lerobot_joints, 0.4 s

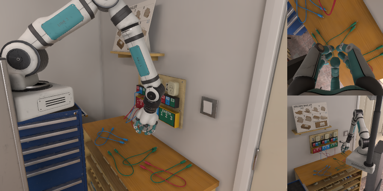R joints 45 45 112 41 37 31, 447 -245 183, 21 36 -91, -34 -84 -41, 21, tips 0 -18 147, 18 -6 147, 9 14 147, 12 -17 93, -16 -5 147. Torso joints 942. Camera -250 -697 593, 81 53 -26, 55 -84 2
{"j1.pos": 45.0, "j2.pos": 45.2, "j3.pos": 111.7, "j4.pos": 41.5, "j5.pos": 37.1, "j6.pos": 31.3, "grip.pos": 13, "thumb_x.pos": 0.0, "thumb_y.pos": -18.0, "thumb_z.pos": 146.7, "index_x.pos": 17.9, "index_y.pos": -6.2, "index_z.pos": 146.9, "middle_x.pos": 9.4, "middle_y.pos": 13.5, "middle_z.pos": 146.7, "ring_x.pos": 12.4, "ring_y.pos": -16.7, "ring_z.pos": 93.4, "little_x.pos": -15.8, "little_y.pos": -5.0, "little_z.pos": 146.5, "t1.pos": 942.0}

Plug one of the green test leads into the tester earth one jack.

{"j1.pos": 51.0, "j2.pos": 61.3, "j3.pos": 91.0, "j4.pos": 34.8, "j5.pos": 55.4, "j6.pos": 8.1, "grip.pos": 13, "thumb_x.pos": 0.0, "thumb_y.pos": -18.0, "thumb_z.pos": 146.7, "index_x.pos": 17.6, "index_y.pos": -6.0, "index_z.pos": 146.7, "middle_x.pos": 9.6, "middle_y.pos": 13.6, "middle_z.pos": 146.9, "ring_x.pos": 12.5, "ring_y.pos": -16.8, "ring_z.pos": 93.4, "little_x.pos": -15.6, "little_y.pos": -5.0, "little_z.pos": 146.5, "t1.pos": 942.0}
